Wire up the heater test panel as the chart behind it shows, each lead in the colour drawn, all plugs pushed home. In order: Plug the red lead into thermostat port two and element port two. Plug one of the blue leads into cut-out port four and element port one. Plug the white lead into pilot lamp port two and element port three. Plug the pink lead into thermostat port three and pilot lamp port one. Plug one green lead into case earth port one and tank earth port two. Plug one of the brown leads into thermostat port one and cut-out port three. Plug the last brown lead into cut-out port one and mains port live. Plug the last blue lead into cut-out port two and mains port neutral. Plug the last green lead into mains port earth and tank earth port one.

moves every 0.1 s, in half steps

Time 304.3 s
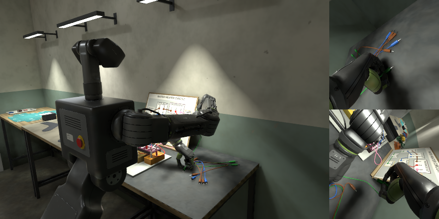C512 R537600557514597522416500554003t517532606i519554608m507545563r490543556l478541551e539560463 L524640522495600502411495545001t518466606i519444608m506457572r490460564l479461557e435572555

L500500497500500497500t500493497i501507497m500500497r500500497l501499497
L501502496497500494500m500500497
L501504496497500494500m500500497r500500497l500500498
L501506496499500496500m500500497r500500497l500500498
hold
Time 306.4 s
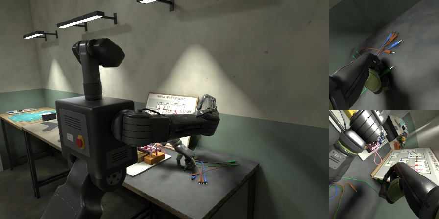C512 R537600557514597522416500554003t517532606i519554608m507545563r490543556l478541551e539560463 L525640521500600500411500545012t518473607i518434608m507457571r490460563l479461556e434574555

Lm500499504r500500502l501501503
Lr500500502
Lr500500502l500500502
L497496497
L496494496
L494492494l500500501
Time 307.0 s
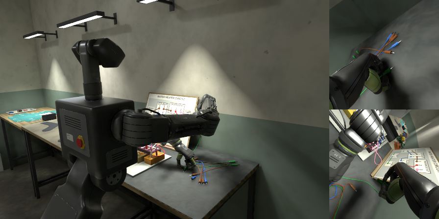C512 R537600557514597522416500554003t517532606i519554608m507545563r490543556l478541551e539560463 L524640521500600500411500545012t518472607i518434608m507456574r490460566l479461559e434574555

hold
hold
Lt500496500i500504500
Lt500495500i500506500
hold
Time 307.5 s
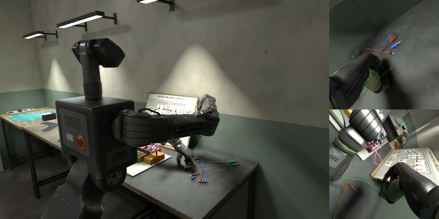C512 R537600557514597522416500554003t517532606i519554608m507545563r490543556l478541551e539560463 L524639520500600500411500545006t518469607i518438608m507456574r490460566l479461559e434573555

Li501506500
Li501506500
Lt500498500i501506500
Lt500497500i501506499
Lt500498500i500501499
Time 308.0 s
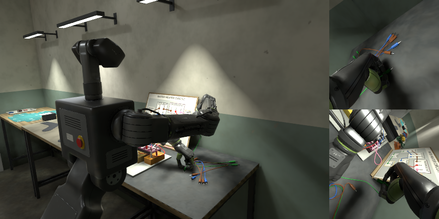C512 R537600557514597522416500554003t517532606i519554608m507545563r490543556l478541551e539560463 L524639520500600500411500545001t517467607i519445609m507456574r490460566l479461559e434573555

L499498499t500499498i500503498
Lt501496497i501505497m500500497r500499498l500499498
Lt501494496i501507496r500500497l501500497
L499500499m500500497l501499497
L499504499t500493496m500500497r500500497l501499497
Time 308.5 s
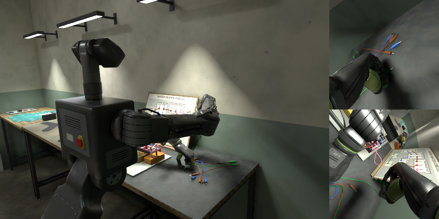C512 R537600557514597522416500554003t517532606i519554608m507545563r490543556l478541551e539560463 L524639520500600500411500545001t518467607i519445608m507456571r490460563l479461556e434573555

Lm500500497r500500497
Lm500500497r500500497l500500498
Lm500500497r500500497l500500498
hold
Lm500500497r500499497l500499498
L499498499t501491495i502509496m500500497
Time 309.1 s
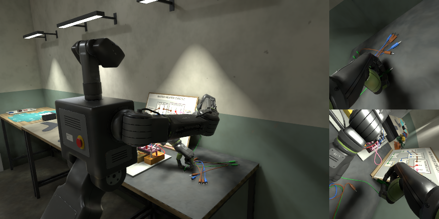C512 R537600557514597522416500554003t517532606i519554608m507545563r490543556l478541551e539560463 L524639520500600500411500545001t518467607i519445608m507456566r491460558l479460553e434574555

L497480500t501490495i502510495
L496456501503502500500t501490494m500499498r499499499l500499499
L490430507507506496500
L483412511510510493500r499499499e482448524
L479402519511512491500e475442526
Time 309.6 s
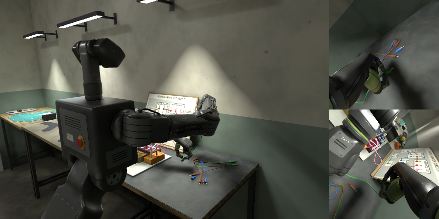C512 R537600557514597522416500554003t517532606i519554608m507545563r490543556l478541551e539560463 L522623523504600506413500550001t518466607i519445609m507455563r490458556l478458551e431566559

L475400523514516489500e466444526
L475398523514518489500
L475398523514516489500
L476398524513516487500
L476400524513516487500
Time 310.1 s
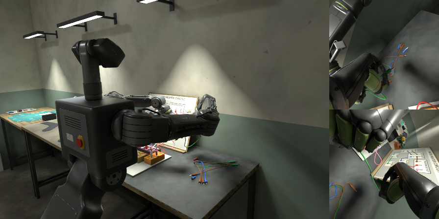C512 R537600557514597522416500554003t517532606i519554608m507545563r490543556l478541551e539560463 L516595530518597517423503563001t518466607i519445609m507455563r490458556l478458551e421552565

L472400526514518486500e461458512
R496492499503498500500 L466406531513518484500e452464512
R490474499508498497500 L457418544511518483500e436482513
R482450502513498493500 L445438556511518483500e427496512
R473422504521496490500e518474479 L436458566513518481500
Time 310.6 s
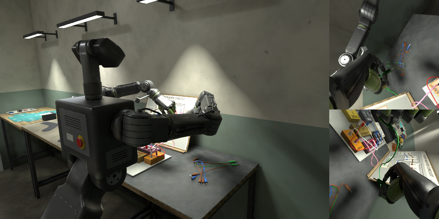C512 R535593558517594529415499553003t517532606i519554608m507545563r490543556l478541551e541559461 L505573542537590524435506576001t518466607i519445609m507455563r490458556l478458551e405544568

R465404507525494488500e517468477 L430476571511518483500
R460398509530494487500e514468483 L430490574510516484500
R453404510532494487500 L429498576508516483500
R441418515532494487500 L429498576508516483500
R427436520532494487500 L431498576508516483500
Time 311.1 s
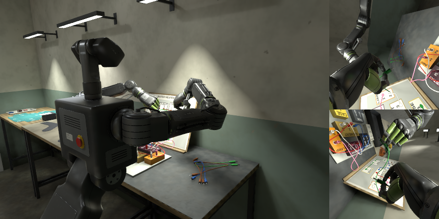C512 R521567563525579556412495547003t517532606i519554608m507545563r490543556l478541551e545551456 L485571563555580525449508586001t518466607i519445609m507455563r490458556l478458551e380551567

R413458526534494488500 L430498577508516483500
R404478529534496488500 L429498576507514482500
R401492529531496488500t499502498i501495497 L430498574507514482500
R400496528530496490500 L431498573507516482500e467502488
R404498529531496491500 L434498573505514483500
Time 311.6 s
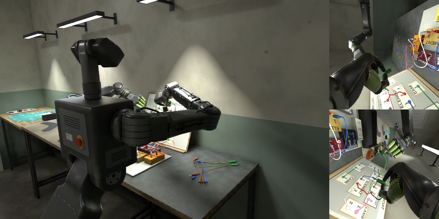C512 R494562572529556578409491541003t517532606i519554608m507545563r490543556l478541551e541554461 L465570584571567520464511593001t518466607i519445609m507455563r490458556l478458551e364555562

R414500525528498491500 L441496563506512486500
R438498518520498494500t499501499 L457498544504510490500
R460498509513498496500 L473498527503506494500
R484498502 L490498510
R497498497503500500500 L500498500500500500500
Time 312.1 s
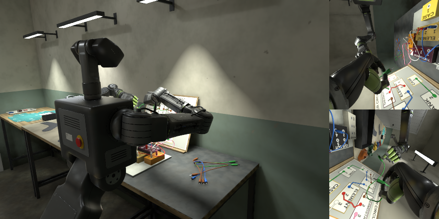C512 R482562576530544585408489538003t517532606i519554608m507545563r490543556l478541551e535560468 L457570594577562517470511595001t518466607i519445609m507455563r490458556l478458551e363556561

hold
hold
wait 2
L500498494
R503498497
hold
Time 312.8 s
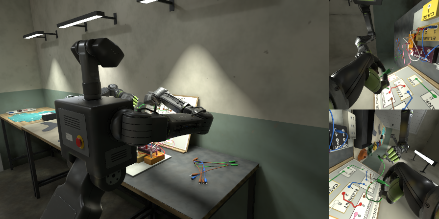C512 R482562576530543585408489538003t517532606i519554608m507545563r490543556l478541551e535560468 L457570593577562517470511595001t518466607i519445609m507455563r490458556l478458551e362556561

R501498496
hold
hold
B495500500
B482500500
B467500500
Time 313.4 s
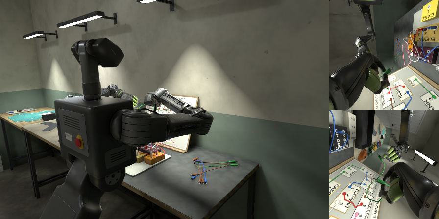C512 R481563575530544585408488538003t517532606i519554608m507545563r490543556l478541551e533560465 L456571592577562517470512595001t518466607i519445609m507455563r490458556l478458551e360556558

B454501499
B446501499
L497494494501500499500 B444501499
B448501500
B457500500
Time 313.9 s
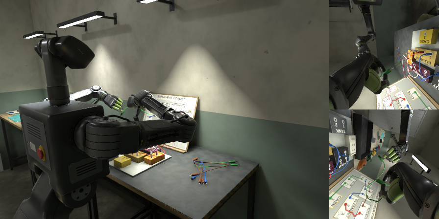C512 R462561555530543585408489538003t517532606i519554608m507545563r490543556l478541551e514560445 L437569572577561517470511595001t518466607i519445609m507455563r490458556l478458551e341556538

B469500500
L507502501 B484500500
hold
hold
hold
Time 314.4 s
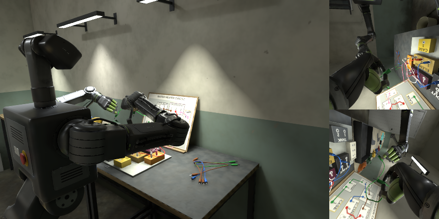C512 R455562548530543585408489538003t517532606i519554608m507545563r490543556l478541551e508560439 L430570565577561517470511595001t518466607i519445609m507455563r490458556l478458551e336556532

hold
hold
hold
hold
hold
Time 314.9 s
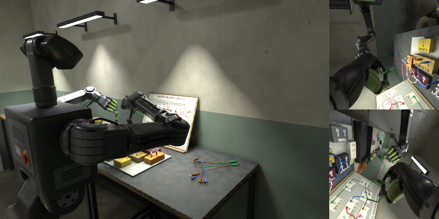C512 R455562547530543585408489538003t517532606i519554608m507545563r490543556l478541551e508560439 L430570564577561517470511595001t518466607i519445609m507455563r490458556l478458551e335556532

L501498499
hold
hold
R497500494 L499500496
R494516492 L496516493
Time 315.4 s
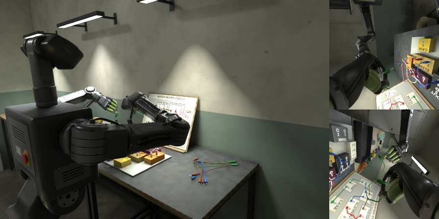C512 R455562547530543585408489538003t517532606i519554608m507545563r490543556l478541551e508560439 L430570565577561517470511595001t518466607i519445609m507455563r490458556l478458551e335556532

R493540487 L493536487
R489570483 L489560483
R483592478 L483580480
R479600476 L481590479
R479602476 L481594476
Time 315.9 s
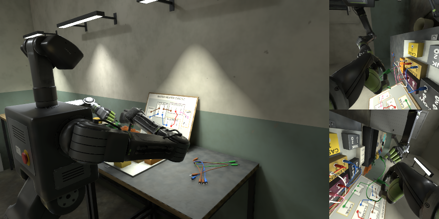C512 R452579544530543585408488538003t517532606i519554608m507545563r490543556l478541551e506576435 L427586561577561517470511595001t518466607i519445609m507455563r490458556l478458551e329559528

R481598476 L480594478
R484592479 L481592479e494514494
R489570483 L486584483e501516499
R493544487 L490574487500500500500
R496522493 L496558490
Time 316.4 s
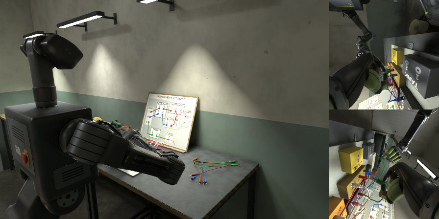C512 R447604539530543585408488538003t517532606i519554608m507545563r490543556l478541551e501592428 L422613556577561517471511595001t518466607i519445609m507455563r490458556l478458551e327564526

L500538494e507526499
L500516497
hold
L500496497
hold
hold
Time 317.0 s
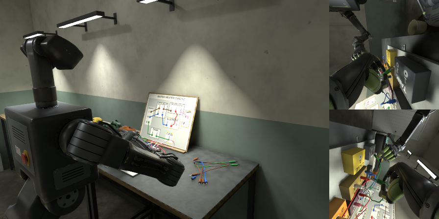C512 R447605539530543585408488538003t517532606i519554608m507545563r490543556l478541551e501593428 L422619556577561517471511595001t518466607i519445609m507455563r490458556l478458551e328567526

hold
L497496497500500497500
L491498497501500493500
L487500496503498491500
L487500493504498490500e486506489
L487498493504498490500e486506489
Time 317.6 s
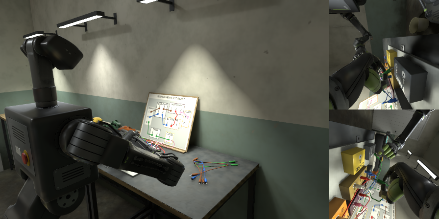C512 R447605539530543585408488538003t517532606i519554608m507545563r490543556l478541551e501593428 L420619556581556518471511595001t518466607i519445609m507455563r490458556l478458551e325567524

L489500494503500491500e491506492
L494498497501500496500
hold
hold
hold
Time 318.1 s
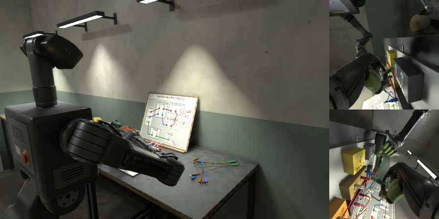C512 R447605539530543585408488538003t517532606i519554608m507545563r490543556l478541551e501593428 L419619555583553519471511595001t518466607i519445609m507455563r490458556l478458551e324567523

L499502496t500490494i502511493r500499500
L499508496
L500508494e503518497
L501506496
L499504496
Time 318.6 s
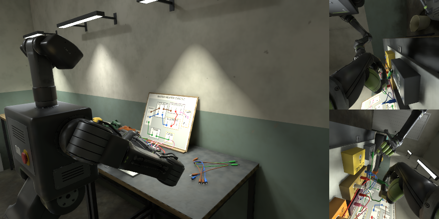C512 R447605539530543585408488538003t517532606i519554608m507545563r490543556l478541551e501593428 L418621555583553519471511595000t517462604i520451605m507455563r490457556l478458551e324570522

Lt501493497i500506497
L496498496e497510494
L494496494i500506498
L493494493t501492497
L491492494t502492497
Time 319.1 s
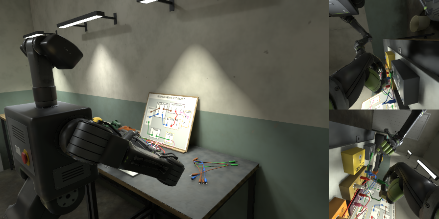C512 R447605539530543585408488538003t517532606i519554608m507545563r490543556l478541551e501593428 L417621554583553519471511595000t516461605i520451606m507455563r490457556l478458551e323570521

Lt502491496i501506496
Lt502494497i501504497m500499498r500499498l500499498
Lt501498499i500500499m500500498l500500499
L500486497t502500500i500497500m499500500r500500499
L500470497t501506502i499490501m500502506r500503503l501503503e494494497
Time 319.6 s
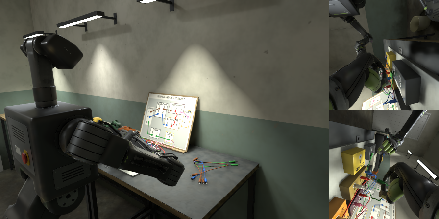C512 R447605539530543585408488538003t517532606i519554608m507545563r490543556l478541551e501593428 L417620554583553519471511595000t517461605i520449607m507455561r490457555l478458550e322569521

L503464497499502510500t500511501i498485501m500501507r500503510l501503509e499500499
L508472497496502524500t500511502i498486501m500501510l501502508e510504507
L511484500495502531500m500501508e521510513
L513492501495504534500t500502500m500500506r500500502e528508517
L513496501495502537500t500500499i500500499r500500502l500500501e537508522
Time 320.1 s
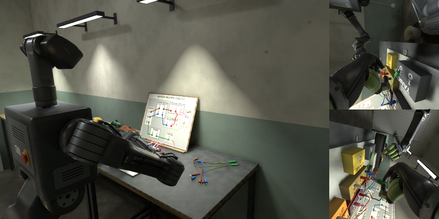C512 R447605539530543585408488538003t517532606i519554608m507545563r490543556l478541551e501593428 L418615555567572515471508595012t517472607i517433608m506457574r490460565l479461559e326570524

L511496500495502537500i500501500
L510496498493502535500
L511498500493502535500
L513498498495502537500
L511496500493500538500
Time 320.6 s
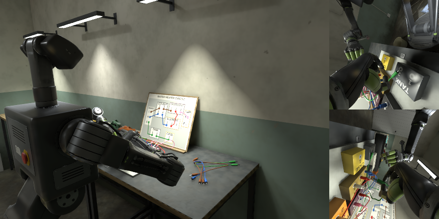C512 R447605539530543585408488538003t517532606i519554608m507545563r490543556l478541551e500593428 L420616555542590509470505595012t517472607i518434608m507456575r490460566l478461559e338572530

L511496500493500538500
L511498500493500535500e562494522
L511498500495500534500e560490519
L510498498495500534500e562494516
L507498499496500527500e551496511
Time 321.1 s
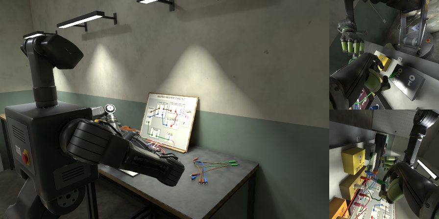C512 R447605539530543585408488538003t517532606i519554608m507545563r490543556l478541551e500593428 L422617555506600501469501595012t517472607i518434608m507456575r490460566l478461559e355571535

L506498500499500518500
L503496497499500510500
hold
hold
L501514499500498500500
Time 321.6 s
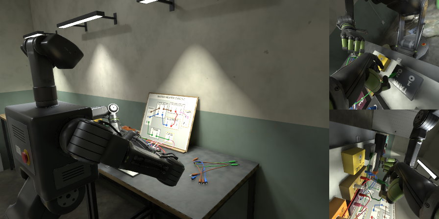C512 R447605539530543585408488538003t517532606i519554608m507545563r490543556l478541551e500593428 L422617555500600500468500595012t517472607i518434608m507456575r490460566l478461559e359571536

L501530499500494503500
L501538499500494503500
L501538499499496501500
L500530497
L500522497500498500500
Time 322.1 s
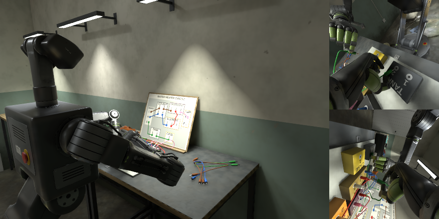C512 R447605539530543585408488538003t517532606i519554608m507545563r490543556l478541551e500593428 L422627556498600499465501594012t517472607i518434608m507456575r490460566l478461559e361574535

L500518497
L500514497
L500506497
hold
Lt500496501i500505500
hold
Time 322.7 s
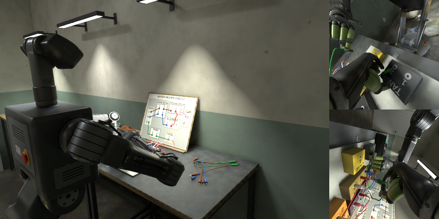C512 R447605539530543585408488538003t517532606i519554608m507545563r490543556l478541551e500593428 L422630556498600499464500593011t517472606i517435608m507456575r490460566l478461559e361576535

Lt500496500i501505500
Lt500497500i501506500
Li500501499
Lt500498500i500500499
Lt500497500
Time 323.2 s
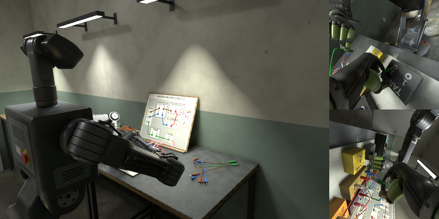C512 R447605539530543585408488538003t517532606i519554608m507545563r490543556l478541551e500593428 L422630556498600499464500593004t517467606i518439608m507456575r490460566l478461559e361576535

hold
Lt500497501
Lt500497501
hold
hold
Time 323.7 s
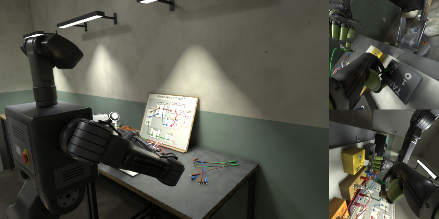C512 R447605539530543585408488538003t517532606i519554608m507545563r490543556l478541551e500593428 L422630556498600499464500593001t517463606i518438608m507456575r490460566l478461559e361576535

Lt500502499i500502499m500500499
Lt501500498i501504498m500500498r500500498l501500499
Lt501497498i501507497m500500497r500500497l501500497
Lt501497499i501505498m500500497
Li501505498m500500497r500500497l501500497
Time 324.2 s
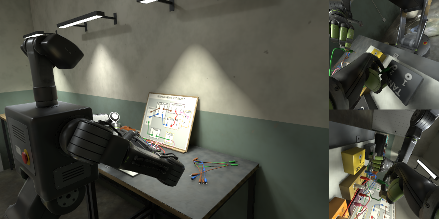C512 R447605539530543585408488538003t517532606i519554608m507545563r490543556l478541551e500593428 L422630555498600499464500593000t518463605i518440607m507456571r490460563l479461557e361576535

Lm500500497r500500497
Lt500497499i501506498m500500497l501500498
Lm500500497r500500497l500500498
Lm500500497l500500498
Li501506497m500500497r500499497l500500498
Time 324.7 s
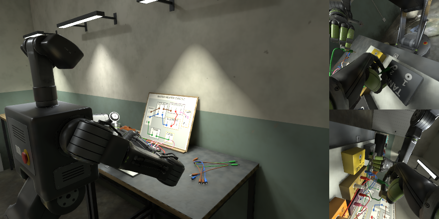C512 R447605539530543585408488538003t517532606i519554608m507545563r490543556l478541551e500593428 L423630555498600499464501593000t518463605i518440608m507456566r490460559l479461553e361576535

Lt500497498m500500497l500499498
Lt500497499i501504498
Lt500499500i500502500m500500501r500500501l500500501
Lt500501500i500499500m500500502r500501501
Lt500504500i500497500r500501501
